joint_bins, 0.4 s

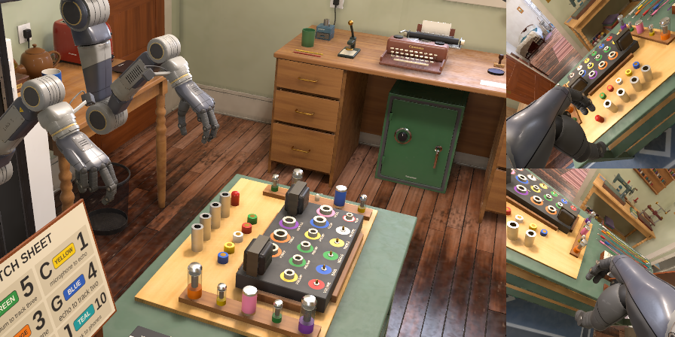R joints -5 15 -3 122 -4 -100 5, 436 -170 1060, 0 0 -100, 100 0 0, 56, tips 15 11 124, 24 80 126, 6 83 125, -10 40 66, -22 39 60. L joints 3 14 3 122 3 -99 -4, 436 210 1061, 0 0 -100, -100 0 0, 56, tips 15 -11 124, 24 -80 126, 6 -83 125, -10 -40 67, -21 -39 59. Torso joints 710. Base. Camera 1295 -1040 1754, -42 78 -46, 86 50 6

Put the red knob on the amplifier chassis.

126 133 126 120 126 130 131 111 128 129 128 128 126 128 128 125 128 128 128 128 128 128 128 130 131 130 119 131 131 125 112 128 127 128 128 130 128 128 131 128 128 128 128 128 128 128 128 148 135 131
